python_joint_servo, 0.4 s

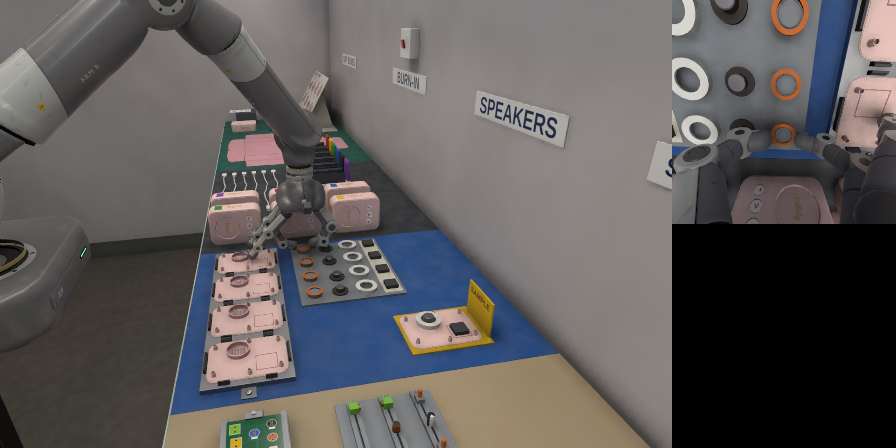R joints -22 46 12 93 -25 50 -150, 567 301 818, -2 0 -100, -100 6 2, 26, tips 0 -27 158, 30 120 161, 0 22 160, -30 121 160. Torso joints 730. Base. Camera 419 -644 1307, 22 89 -41, 97 -25 -2
arm.servo_j([-0.378, 0.796, 0.210, 1.629, -0.436, 0.875, -2.626])
arm.gripper.move(0.026)
arm.move_thumb(0.000, -0.027, 0.158)
arm.move_index(0.030, 0.120, 0.161)
arm.move_middle(0.000, 0.022, 0.160)
arm.move_ring(-0.030, 0.121, 0.160)
torso.move(0.730)
base.move(0.000, 0.000, 0.000)

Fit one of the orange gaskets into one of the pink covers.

arm.servo_j([-0.384, 0.718, 0.224, 1.712, -0.430, 0.877, -2.599])
arm.gripper.move(0.011)
arm.move_thumb(0.000, -0.025, 0.157)
arm.move_index(0.030, 0.113, 0.166)
arm.move_middle(0.000, 0.020, 0.159)
arm.move_ring(-0.030, 0.118, 0.163)
